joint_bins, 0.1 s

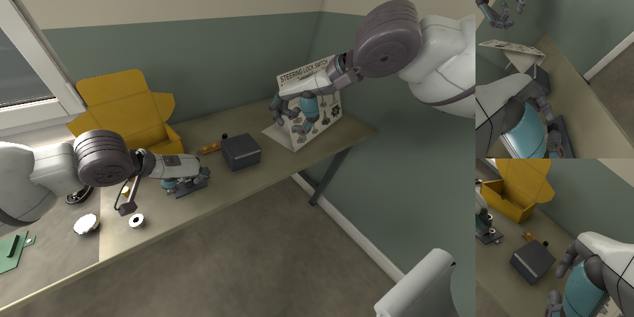R joints 142 93 -92 139 80 -68 35, 542 -348 202, 1 0 -100, 97 25 1, 13, tips 24 35 133, 26 82 135, 9 54 92. L joints 122 43 -97 125 71 -41 -4, 601 -49 48, 24 -7 -97, -4 100 -8, 9, tips 24 -37 133, 26 -79 135, 9 -53 89. Torso joints 283. Base. Camera 249 -37 484, 63 -32 -71, -46 -89 0

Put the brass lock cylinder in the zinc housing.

128 128 128 128 128 128 128 27 128 128 128 128 128 128 128 128 128 128 128 128 128 128 128 128 19 128 128 128 128 128 128 128 127 129 128 128 128 128
